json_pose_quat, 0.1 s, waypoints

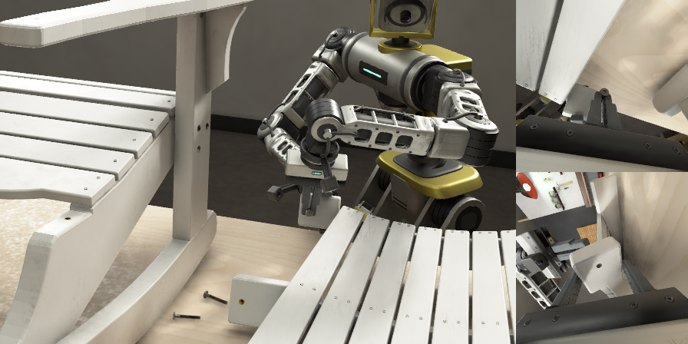R 422 317 103, 34 94 0, 0 0 -100, 70. L 473 342 131, -7 -30 -95, 88 -46 8, 5. Camera 1214 1590 810, -42 -82 -39, -90 44 2
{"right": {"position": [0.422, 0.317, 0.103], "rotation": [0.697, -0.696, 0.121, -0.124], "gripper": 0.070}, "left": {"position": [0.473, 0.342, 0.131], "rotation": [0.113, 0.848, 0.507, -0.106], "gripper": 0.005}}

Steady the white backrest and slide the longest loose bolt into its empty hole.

{"right": {"position": [0.422, 0.316, 0.102], "rotation": [0.693, -0.699, 0.125, -0.122], "gripper": 0.060}, "left": {"position": [0.471, 0.341, 0.131], "rotation": [0.114, 0.848, 0.505, -0.109], "gripper": 0.000}}
